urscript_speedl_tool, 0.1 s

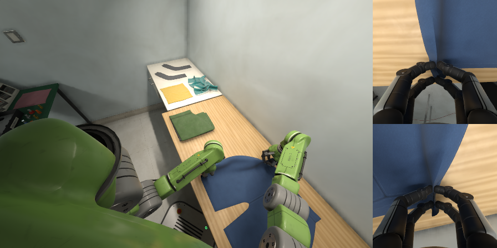R 503 747 306, -2 100 4, -18 -4 98, 0, tips 18 -9 144, 18 5 142, -18 7 143, -18 -9 144. L 106 725 242, -2 100 4, 28 5 -96, 0, tips 18 10 145, 18 -6 143, -18 -7 144, -18 8 144. Base. Camera 1604, 0 78 62, 100 0 0

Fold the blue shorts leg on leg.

speedl(in_tool([-0.008, -0.053, -0.064, -0.10, 0.02, -0.08]), a=5) # right
rq_move(255) # right
set_thumb([0.000, 0.000, 0.000]) # right
set_index([0.000, 0.000, 0.000]) # right
set_middle([0.000, 0.000, 0.000]) # right
set_ring([0.000, 0.000, 0.000]) # right
speedl(in_tool([0.016, 0.067, -0.099, 0.13, 0.00, -0.07]), a=5) # left
rq_move(255) # left
set_thumb([0.000, 0.000, 0.000]) # left
set_index([0.000, 0.004, -0.014]) # left
set_middle([0.000, 0.000, 0.000]) # left
set_ring([0.000, 0.000, 0.000]) # left
set_base([0.000, 0.000, 0.00])
